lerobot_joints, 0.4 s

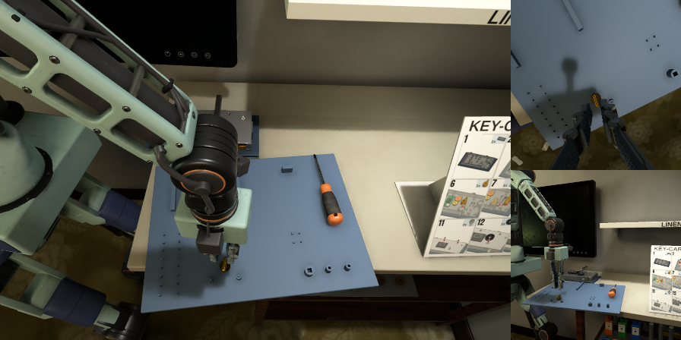R joints 30 24 28 122 -18 38 -83, 430 -40 86, 0 0 -100, 100 5 0, 17. Torso joints 309. Base. Camera 506 -228 613, -7 59 -81, 99 17 3
{"j1.pos": 30.2, "j2.pos": 24.1, "j3.pos": 28.2, "j4.pos": 121.6, "j5.pos": -17.8, "j6.pos": 38.1, "j7.pos": -82.7, "grip.pos": 13, "t1.pos": 309.4, "forward.pos": 0.0, "left.pos": 0.0, "turn_left.pos": 0.0}

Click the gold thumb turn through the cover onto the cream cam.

{"j1.pos": 30.0, "j2.pos": 25.3, "j3.pos": 27.8, "j4.pos": 121.8, "j5.pos": -18.8, "j6.pos": 36.9, "j7.pos": -83.4, "grip.pos": 13, "t1.pos": 309.4, "forward.pos": -0.1, "left.pos": 0.0, "turn_left.pos": 0.0}
